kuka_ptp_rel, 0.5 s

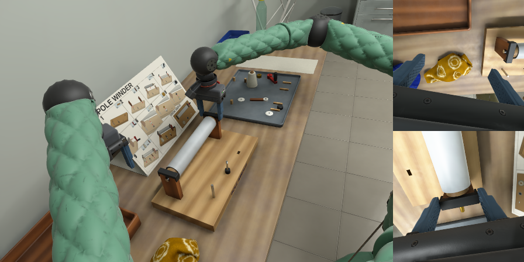R joints 96 15 -86 91 -84 95 -28, 754 137 146, 0 0 -100, 96 27 0, 64. L joints 142 74 -126 102 106 -102 25, 662 583 278, 0 0 -100, 0 -100 0, 110. Torso joints 520. Base. Camera 183 702 732, 59 -50 -63, -72 -68 -13

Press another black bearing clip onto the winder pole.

R: PTP_REL {A1 0.36, A2 0.05, A3 0.29, A4 0.17, A5 0.28, A6 0.32, A7 0.17}
R: GRIP(54.4)
L: PTP_REL {A1 0.20, A2 0.21, A3 0.05, A4 0.29, A5 -0.07, A6 -0.12, A7 0.14}
